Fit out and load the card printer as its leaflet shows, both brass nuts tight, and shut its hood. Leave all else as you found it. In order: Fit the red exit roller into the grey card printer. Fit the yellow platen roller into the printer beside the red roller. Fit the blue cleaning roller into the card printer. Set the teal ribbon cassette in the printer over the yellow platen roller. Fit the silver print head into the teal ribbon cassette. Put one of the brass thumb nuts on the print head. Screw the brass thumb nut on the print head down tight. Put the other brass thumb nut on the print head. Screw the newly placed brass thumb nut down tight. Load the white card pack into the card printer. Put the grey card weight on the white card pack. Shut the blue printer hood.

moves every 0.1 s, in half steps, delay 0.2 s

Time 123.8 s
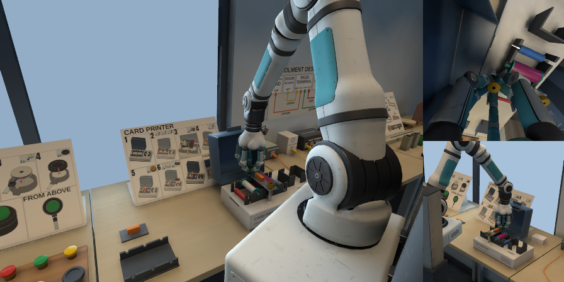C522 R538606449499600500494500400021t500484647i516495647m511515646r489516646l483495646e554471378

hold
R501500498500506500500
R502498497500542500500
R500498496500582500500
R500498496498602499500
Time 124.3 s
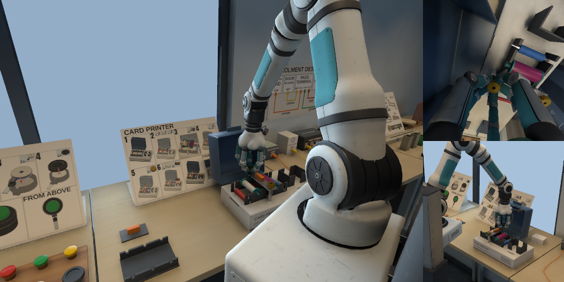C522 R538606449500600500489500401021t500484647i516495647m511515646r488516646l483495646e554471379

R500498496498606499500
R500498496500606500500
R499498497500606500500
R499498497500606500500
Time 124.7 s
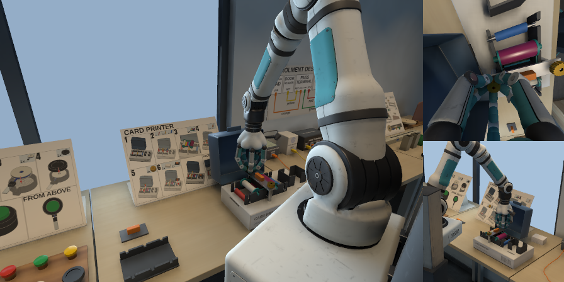C522 R538606448500600500425500434021t500483647i516495647m511515646r488516646l483494647e554471378

R499498497500606500500
R501498498500606500500
R500498500500604500500
R500498500502604501500
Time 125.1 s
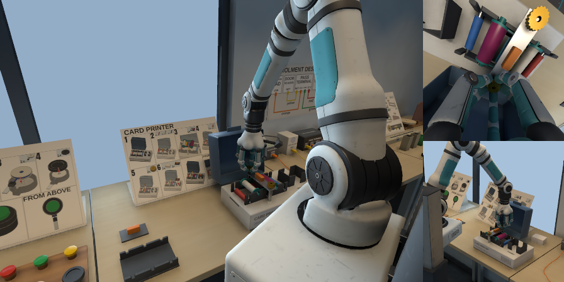C522 R538606448500600500400500506021t500483647i516495647m511515646r488516646l483494647e554471378

R500498500502606501500
R500498500500606500500
R502498501500604500500
R502498501502604501500
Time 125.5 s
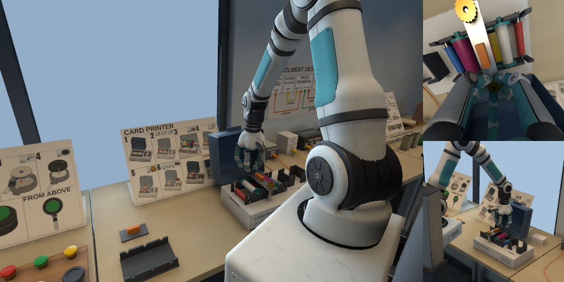C522 R538606448500600500433500574021t500483647i516495647m511515646r488516646l483494647e554471378

R502498501502606501500
R502498501500606500500
R502498501500606500500t499510495i485505492m490490493r510488492l515503492
R504498500500606500500t500505498i493502497m495495497r505494497l507502497
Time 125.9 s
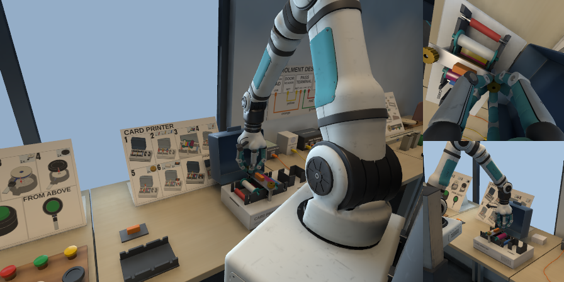C522 R538606448500600500504500600021t500483647i516495647m511515646r489516646l483494647e554471378

R504498500502606501500t500500499i500501500m500500501r501500500l501500500
R504498500502572501500t500500499i501500500m500501500r499500500l499500500
R503498499500492500500t500500499r499501499
R503500499500426500500t500500499i500501499m500501499r499501499l499500499
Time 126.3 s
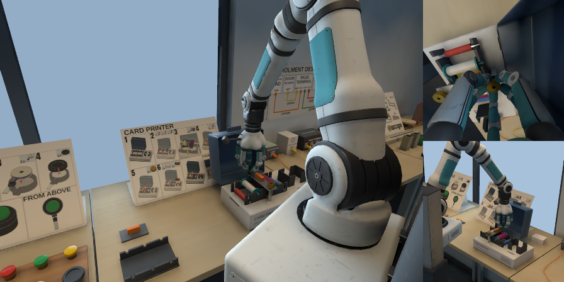C522 R538606448500600500572500570023t500482647i518494648m513516647r488516647l482494647e554471378

R503498499500398500500t500499500i501500499m501501499r499502500
R504498498500394500500t500495500i505498499m503504500r497504500l495498499
R503498499500394500500t500494500i506497499m503505501
R501500498500396500500i504498499m502503500r499502500l496499500
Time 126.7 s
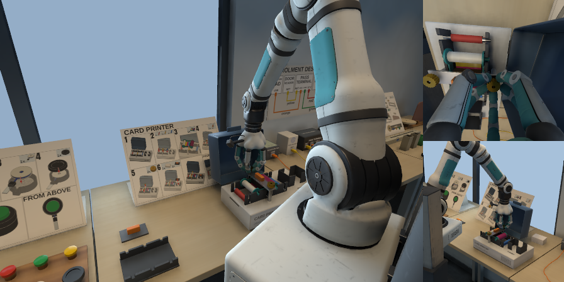C522 R538606448500600500528500596027t500480647i520494648m513517646r487518646l481494647e554471378

R501500498500396500500t500499500i501499500r500500501l499500501
R501498498500394500500m499499500
R501498498500394500500
R501498498500396500500
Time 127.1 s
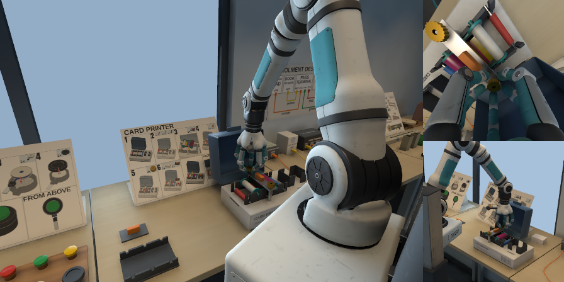C522 R538606448500600500453500588035t500475647i524492647m515520646r485520647l476492647e554471378

R501498498500396500500
R501498498500394500500
R501498498500394500500
R501498498500394500500
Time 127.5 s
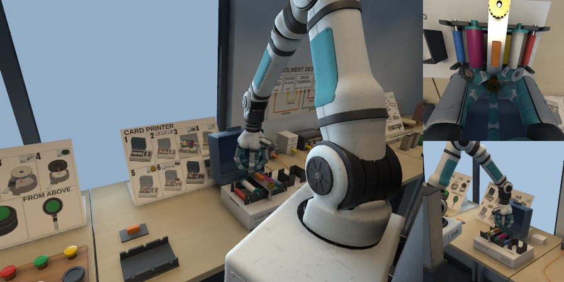C522 R538606448500600500404500529033t500475647i523492647m514520647r485520647l477492647e554471378

R501498498500396500500
R502500501500396500500
R502500501500394500500
R501498498502394501500t500502500i498501500m499499500r501498500l502501500
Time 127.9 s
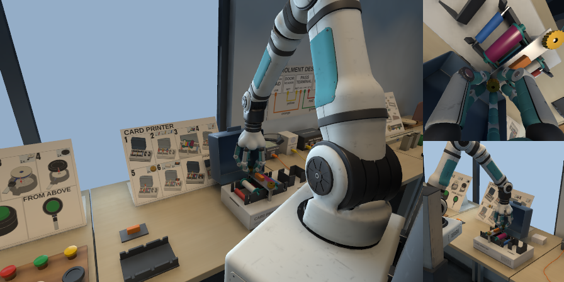C522 R538606448500600500411500454033t500475647i523492647m514520647r485520647l477492647e554471378

R501498498502396501500t500505500i495502500m497496500r503496500l505502500
R501498498500396500500t500506500i495502500m497496500r504496500l506502500
R501498498500448500500t500506500i495502500m497495500r504495500l506502500
R501498498500532500500t500506500i494502500m497495500r504495500l506502500
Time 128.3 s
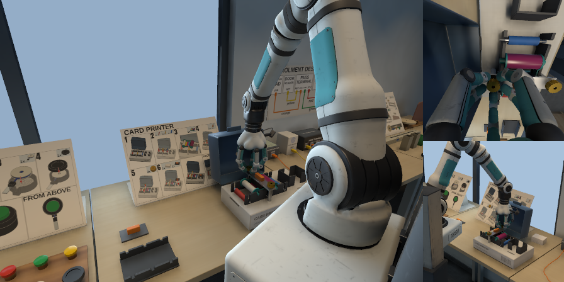C522 R538606448500600500469500405027t500479647i521493647m513518647r487517647l480494647e554471378

R502500497500588500500t500503499i497501499m498497499r502497498l504501498
R502500497500604500500t500506496i492503495m494493495r505492494l510502494
R502500497500606500500t500510493i487505491m490489491r508487491l515504490
R503500499500606500500t500511493i486505491m490489491r509487491l516504490
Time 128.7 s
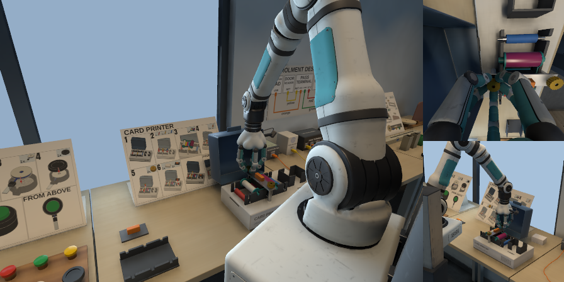C522 R538606448500600500446500416022t500481648i518494648m512515648r489516648l482495648e554471378

R503498499500606500500t500511494l516504491
R501498498500606500500
R501498498500606500500m490489492
R501498498500606500500
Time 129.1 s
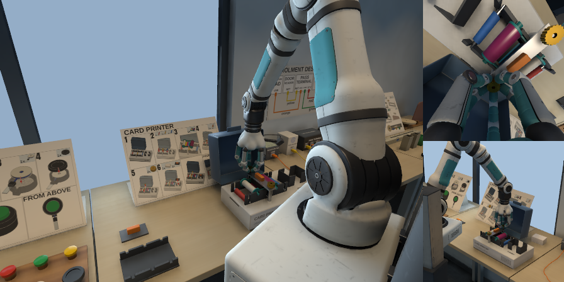C522 R538606448500600500402500478021t500482646i517495646m511514646r489515647l483495647e554471378

R503498499500606500500
R503498499500606500500
R503498499500606500500
R503498499500604500500
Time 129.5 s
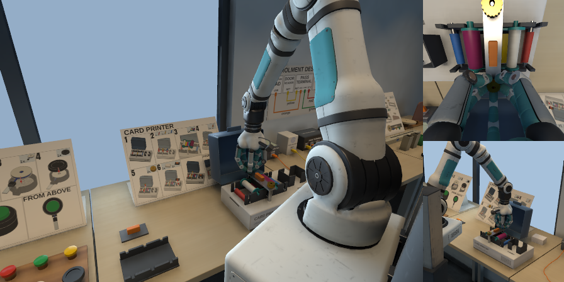C522 R538606448500600500416500554021t500482646i517495646m511515646r489515646l483495646e554471379

R503498499500604500500
R503498499500606500500
R503498499500606500500t500505497i493502496m494494496r505493496l508502496
R503498499502606501500t500501500i499500500m499500500r500500501l500501500
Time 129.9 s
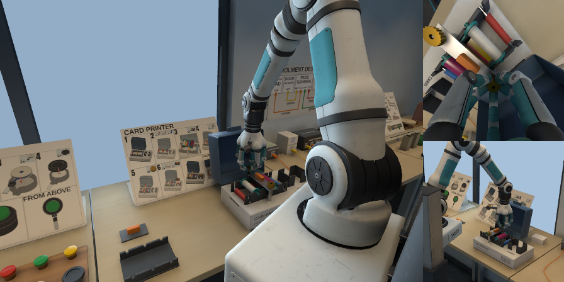C522 R538606448500600500477500597021t500482646i517495646m511514646r489515646l483495646e554471379

R503498499502592501500t500499500i501500500m500501500r500501500l499500500
R501498498500554500500m500501500r499501500
Rt500500499l500499499
Rt500499499i501500499m500501499r499501499l499499499
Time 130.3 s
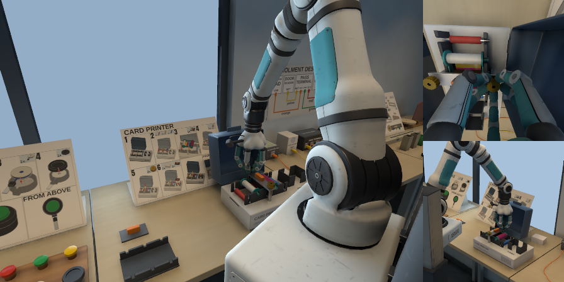C522 R538606448500600500545500589024t500480647i519494647m513516647r489516647l481495647e554471378

Rt500496499i504499499m502504499r497503499l496498499
Rt500496500
Rt500498500r498502500l497499500
R503498499500488500500t500499501i502500501l498499501
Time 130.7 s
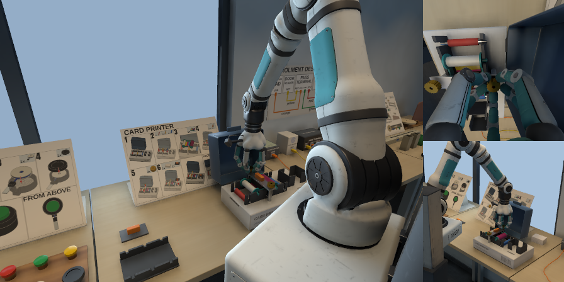C522 R538606448500600500548500588029t500478646i521493646m513518646r487518646l479494646e554471379

R504498498500448500500i501500501m500500501
R502496497500412500500m500500501
R501496498500398500500
R501498498500396500500
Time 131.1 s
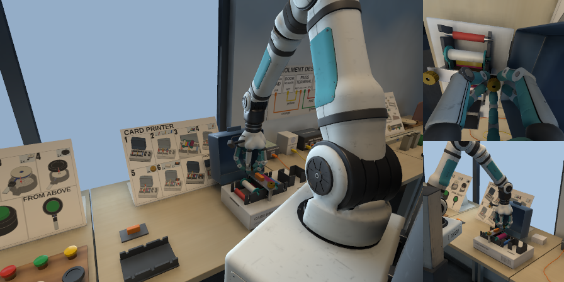C522 R538606448500600500524500597033t500476647i523493646m515520646r486519646l477493647e554471379

R501500498500394500500
R501500498500394500500
R501498498500394500500
R501498498500394500500
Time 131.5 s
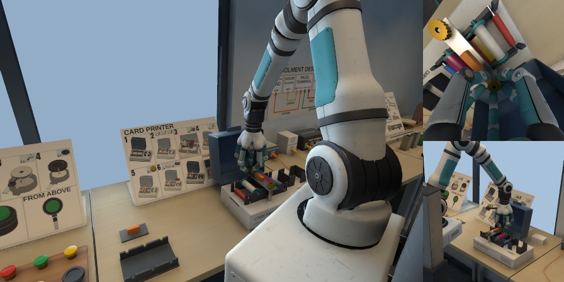C522 R538606448500600500449500586033t500476647i523493647m515520647r486519646l477492647e554471378

R501498498500396500500
R501498498500396500500
R500498500500394500500
R502500501500394500500
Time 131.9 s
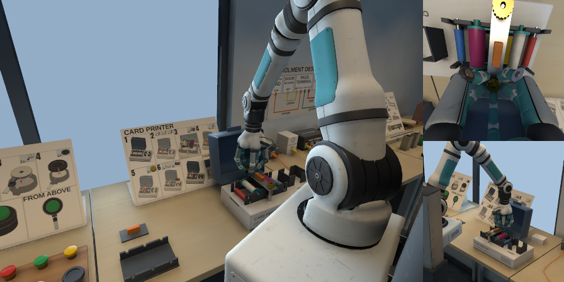C522 R538606448500600500403500526033t500476647i523493647m515520647r486519646l477492647e554471378

R503500499500396500500
R501498498500396500500
R501498498500394500500
R501498498500394500500t500502500i498500500m498498500r500499501l502501500
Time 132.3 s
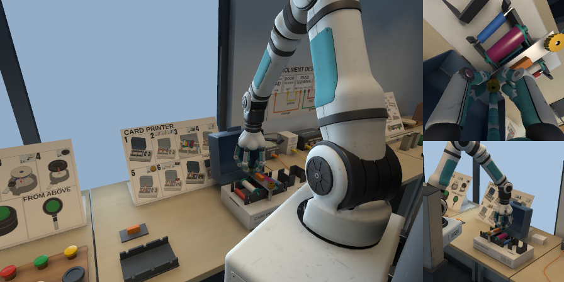C522 R538606448500600500413500451033t500476647i523493647m515520647r486519646l477492647e554471378

R501498498500394500500t500505500i495501500m496496500r503497501l505502500
R501498498500400500500t500505500m496496500r505494500
R501498498500466500500t500505500i495502500m497495500r504495500l505501500
R501500498502548501500t500501500i495502500m497495500r503495500l501500500
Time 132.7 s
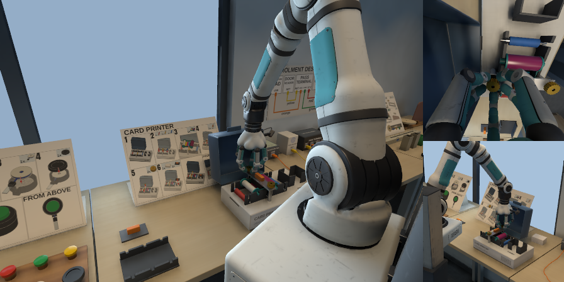C522 R538606448501600500473500404027t500479647i521493647m512517647r487518647l479494647e554471378

R503500499502594501500i495502500r500499499
R503500499500604500500t500505497i495502497m496495496r503494496l507502497
R503500499500606500500t500510495i490503493m493492493r507489492l513504493
R500500500500606500500t500513493i487505491m490488490r510484490l518505490
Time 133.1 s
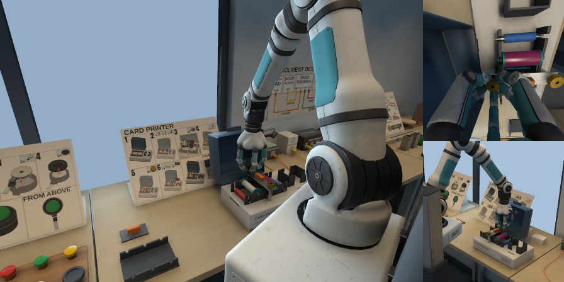C522 R538606448500600500443500418023t500480647i517494648m511514648r489516648l480494647e554471378

R503498499500606500500t500512494
R503498499500606500500r508484491l516504492
R503498499500606500500i487504493
R503496499500606500500r507484491
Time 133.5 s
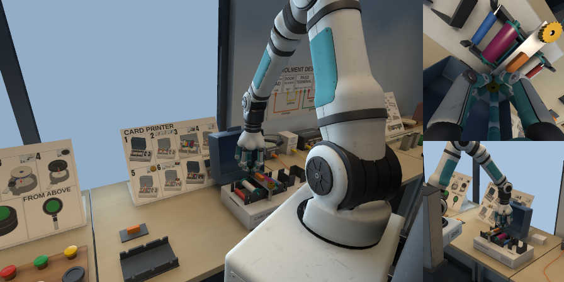C522 R538606448500600500402500482020t500482646i516495646m510514646r491516647l482495646e554471378

R503498499500606500500
R503498499500604500500
R503498499500604500500
R504498498500606500500
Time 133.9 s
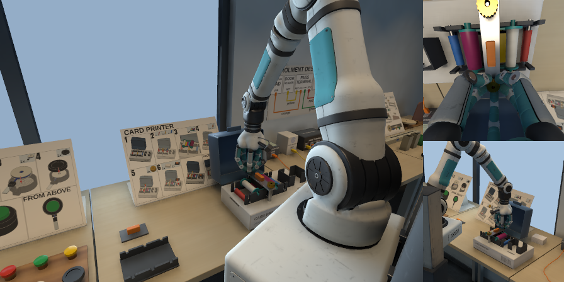C522 R538606448500600500418500557020t500482646i517495646m511514646r490516647l482494647e554471378

R504498498500606500500m489489492r507483491
R504498498500606500500t500510495i488503493m490490492r507486492l513504492
R504498498500606500500t500504498i494501497m495495497r503493497l506502497
R504498498500606500500t500499500i499500500m501500500r500501500l499500500
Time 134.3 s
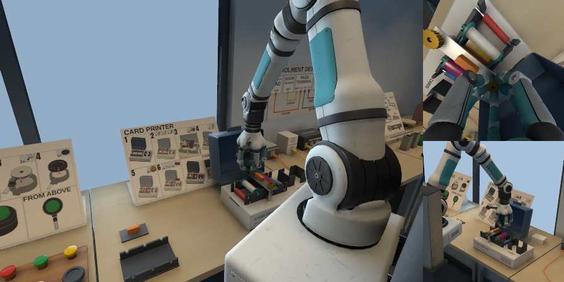C522 R538606448500600500481500598020t500482646i517495646m510514646r490516647l482494646e554471378

R504498498500566500500i501500500
R504498498500484500500m500501500r499500500
R504498498500420500500t500500499i500500499r498500499l499499499
R504498498500398500500t500498500i501500499m500501499r498501500l498499500
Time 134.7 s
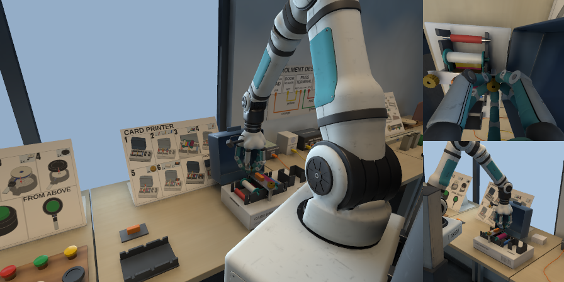C522 R538606448500600500536500593024t500480647i519494647m513515647r491518647l481494647e554471378

R501498498500394500500t500495500i503498499m502503499r497503500l496499500
R501498498500394500500t500496500r498503500
R501498498500394500500t500498500
R501500498500396500500r499501500l499499500
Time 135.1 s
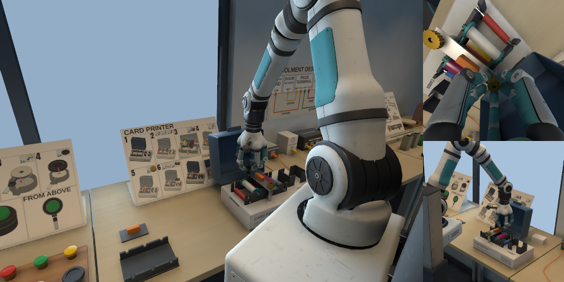C522 R538606448500600500463500593029t500477646i521494646m513518646r488519647l479493646e554471378

R501500498500396500500r499500500
R501498498500394500500r499500500
R501498498500394500500i500500501r499500500
R501498498500394500500
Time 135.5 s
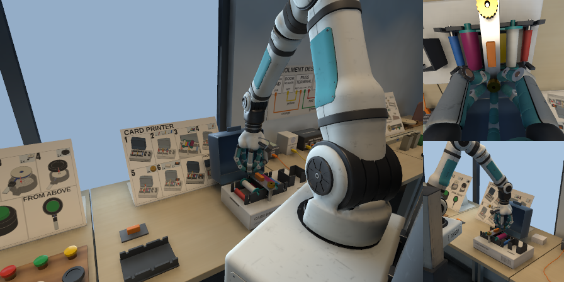C522 R538606448500600500409500541032t500476646i523493646m514519646r487520647l477492646e554471378

R501498498500394500500
R503498499500396500500m500501500
R503498499500396500500
R501500498500394500500
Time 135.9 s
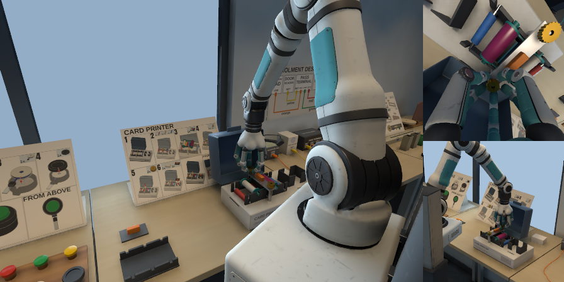C522 R538606448500600500407500464032t500476646i523493647m514519646r486520647l477492646e554471378

R500500500500394500500t500503500i497501500m499498500r501497500l502501500
R501498498500394500500t500505500i494501500m497495500r503496500l505502500
R501498498500402500500i494501500m495492500r503496500
R501498498502438501500t500505500i494502500m497496500r503496500l505502500
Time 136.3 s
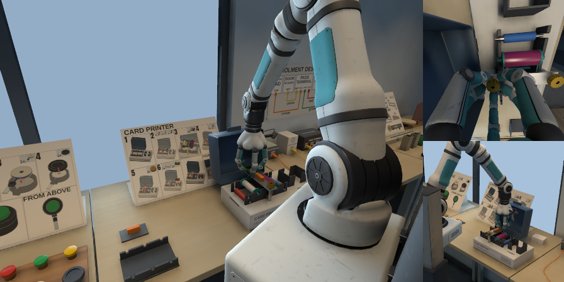C522 R538606448500600500459500409030t500477647i522493647m514519646r486519647l478493646e554471379

Rt500499500i495502500m497496500r503495500l500500499
Rt500502499i496501498m498497498r502497498l504501498
R501500498500500500500t500506496i490503494m495491495r506493495l510504495
R500500500500508500500t500511495i486505491m492488492r509489492l515506493
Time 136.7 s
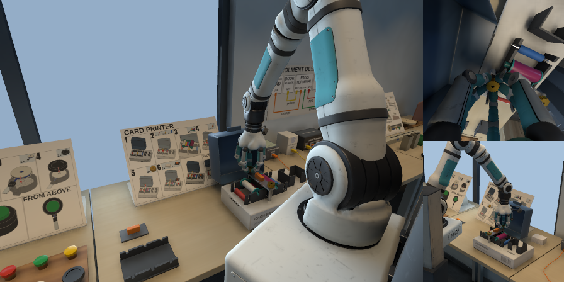C522 R538606448500600500495500400023t500480647i517494648m510515647r488515648l480493647e554471378

R500498500500544500500t500512494i484505490m491487491r509488491l516506491
R501498498500582500500t500510495l515504492
R501498498500600500500
R501498498500604500500i485506491r508488492
